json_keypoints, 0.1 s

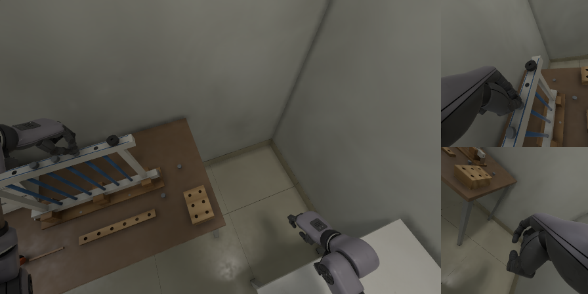R 288 -291 106, 0 0 -100, 94 35 0, 7, tips 16 31 108, 22 62 110, 5 44 74, -11 40 66, -27 38 59. L 544 387 369, 1 -1 -100, -86 51 -1, 0, tips 15 -43 124, 21 -51 126, 5 -49 124, -11 -40 63, -27 -38 57. Base. Head -6 60. Camera 227 -7 854, 50 -6 -87, -11 -99 0
{"right": {"points": [287.9, -291.1, 226.4, 275.7, -295.9, 106.3, 300.9, -286.6, 106.4], "thumb": [15.7, 30.9, 108.3], "index": [22.2, 61.8, 109.8], "middle": [5.0, 43.7, 74.1], "ring": [-11.3, 40.3, 66.1], "little": [-27.1, 37.9, 59.1]}, "left": {"points": [542.8, 388.3, 489.3, 535.1, 392.5, 369.2, 552.3, 382.3, 369.4], "thumb": [14.6, -43.5, 123.6], "index": [20.8, -51.3, 125.8], "middle": [5.0, -49.5, 123.8], "ring": [-11.4, -40.5, 62.8], "little": [-27.1, -37.5, 56.7]}, "base": [0.0, 0.0, 0.000], "head": [-0.111, 1.046]}

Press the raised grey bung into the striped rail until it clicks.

{"right": {"points": [287.4, -291.4, 226.4, 275.2, -296.2, 106.4, 300.4, -286.9, 106.4], "thumb": [15.8, 30.9, 108.3], "index": [21.7, 61.2, 109.8], "middle": [5.0, 43.9, 73.5], "ring": [-11.5, 40.3, 66.2], "little": [-27.3, 37.8, 58.6]}, "left": {"points": [539.6, 390.5, 474.3, 531.3, 395.0, 354.3, 548.5, 384.8, 354.4], "thumb": [17.6, -60.5, 116.6], "index": [19.8, -40.3, 120.8], "middle": [5.0, -43.5, 120.8], "ring": [-11.4, -40.5, 60.5], "little": [-27.1, -37.5, 54.7]}}
